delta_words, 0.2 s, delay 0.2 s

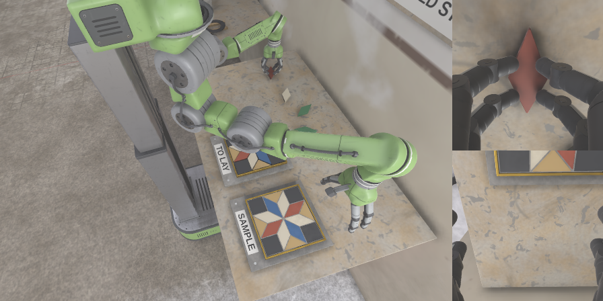R 290 675 256, 0 100 0, -29 0 96, 126, tips 18 -74 147, 18 74 147, -18 74 147, -18 -74 147. L 183 841 1050, 0 100 0, 100 0 -8, 15, tips 18 15 145, 18 -16 146, -18 -16 146, -18 17 146. Base. Camera 867, -5 83 55, 100 6 0

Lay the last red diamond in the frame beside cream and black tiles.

R right 0i500500500m500500500r500500500 L left 1 up 11 near 4 tipaway 0 close 14t500493498i500514496m500512497r500487497 B500500500
